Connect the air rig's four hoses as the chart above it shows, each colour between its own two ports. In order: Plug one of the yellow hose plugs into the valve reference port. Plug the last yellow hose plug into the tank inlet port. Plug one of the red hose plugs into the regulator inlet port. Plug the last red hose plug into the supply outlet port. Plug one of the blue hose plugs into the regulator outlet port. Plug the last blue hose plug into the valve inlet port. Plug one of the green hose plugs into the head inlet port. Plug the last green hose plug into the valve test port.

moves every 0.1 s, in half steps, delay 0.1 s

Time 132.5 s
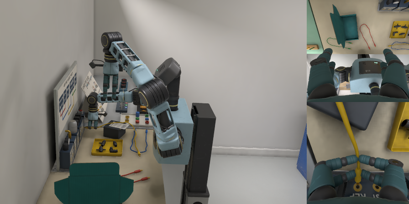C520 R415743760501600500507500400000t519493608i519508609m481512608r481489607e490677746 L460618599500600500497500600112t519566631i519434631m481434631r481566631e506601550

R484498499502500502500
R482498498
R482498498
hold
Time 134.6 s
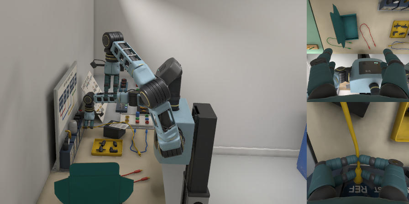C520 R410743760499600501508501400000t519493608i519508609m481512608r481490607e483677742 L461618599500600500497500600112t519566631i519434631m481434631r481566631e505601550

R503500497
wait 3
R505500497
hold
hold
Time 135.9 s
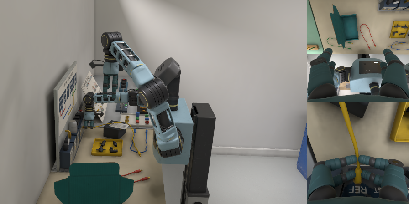C520 R410743760500600500507500400001t519491607i519508607m481513608r481488607e484677742 L460618599500600500497500600112t519566631i519434631m481434631r481566631e506601550

Rt500489502i500512502m500507501r500492502
R502498498t500496501i500506501m500504501r500495502
Ri500502500r500499500
Rm500499500r500501500
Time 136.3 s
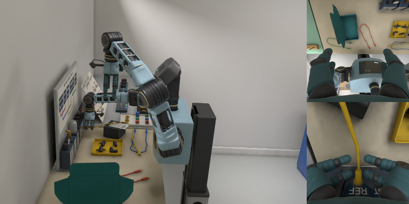C520 R410743760500600500507500400023t519480609i519519609m481519609r481481609e485677743 L461618599500600500497500600112t519566631i519434631m481434631r481566631e506601550

Rt500501500i500499500m500499500
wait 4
R503496497
R503496495
hold
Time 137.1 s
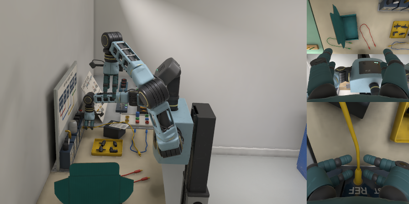C520 R410743760500600500507500400021t519481609i519518609m481518609r481482609e484677742 L460618599500600500497500600112t519566631i519434631m481434631r481566631e506601550

hold
hold
R508480500
R516460500
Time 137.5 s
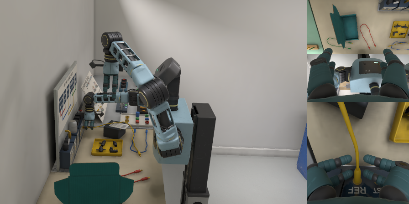C520 R410743759500600500507500400021t519481609i519518609m481518609r481482609e485677743 L460618599500600500497500600112t519566631i519434631m481434631r481566631e506601550

R539434500
R562420495
R591422475
R613434451t500497500i500503500m500503500r500497500
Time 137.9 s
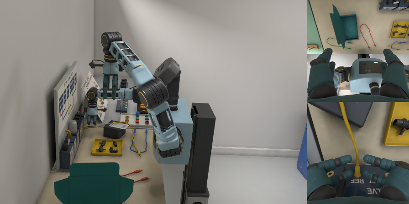C520 R416733759499600501507501400021t519481609i519518609m481518609r481482609e491673747 L460618599500600500497500600112t519566631i519434631m481434631r481566631e506601550

R622454431498500498500
R620468420
R607480423
R593486432497500497500
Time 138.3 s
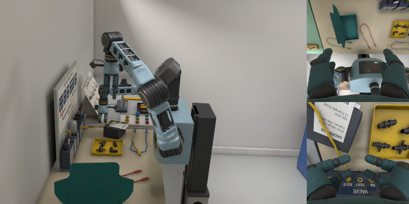C520 R433726751499600502507502400026t519479609i519521609m481521609r481479609e510666754 L461618599500600500497500600112t519566631i519434631m481434631r481566631e506601550

R575490447
R556492459
R536496475
R519498486
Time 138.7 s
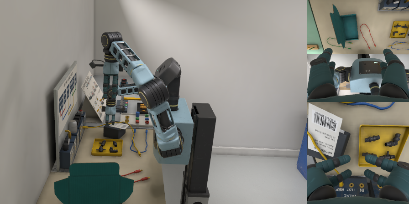C520 R446724741499600501507501400026t519479609i519521609m481521609r481479609e521661756 L460618599500600500497500600112t519566631i519434631m481434631r481566631e505601550

hold
hold
hold
hold
B496502500
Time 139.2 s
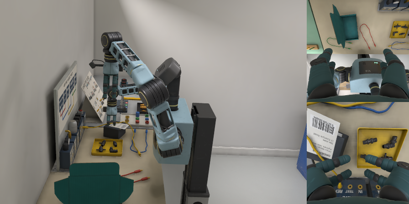C520 R448724740500600500507500400026t519479609i519521609m481521609r481479609e522660756 L460618599500600500497500600112t519566631i519434631m481434631r481566631e505601550

B485508500
B471515501
B463519501
B465518501
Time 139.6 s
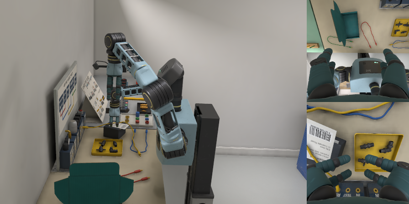C520 R455725736501600500507500400027t519479609i519521609m481521609r481479609e529660753 L467619596501600500497500600112t519566631i519434631m481434631r481566631e512601547

B475512500
hold
hold
hold
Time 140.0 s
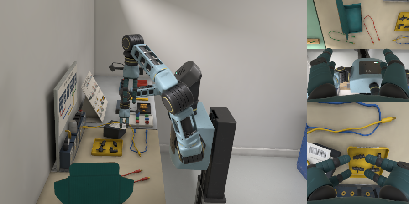C520 R467723731499600500507500400027t519479609i519521609m481521609r481479609e539660748 L481618590499600501497499600112t519566631i519434631m481434631r481566631e523601542

hold
hold
hold
hold
